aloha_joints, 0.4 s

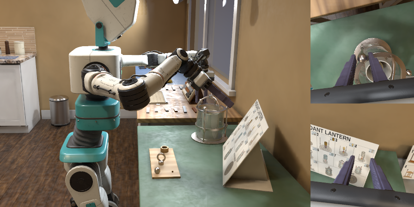R joints 91 65 -74 122 -124 79 61, 562 -292 342, 76 -5 -64, -7 -100 0, 42. L joints 84 35 -73 66 -100 100 115, 582 275 194, 0 0 -100, 100 -8 0, 34. Torso joints 398. Base. Camera 182 -1510 682, 8 96 -27, 100 -8 1
[1.468, 0.610, -1.272, 1.153, -1.749, 1.751, 2.006, 0.26, 1.597, 1.140, -1.294, 2.138, -2.162, 1.384, 1.070, 0.33, 0.398, 0.000, 0.000, 0.000]

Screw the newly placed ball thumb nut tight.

[1.451, 0.605, -1.240, 1.155, -1.774, 1.765, 2.715, 0.00, 1.597, 1.140, -1.294, 2.138, -2.162, 1.384, 1.070, 0.33, 0.398, 0.000, 0.000, 0.000]
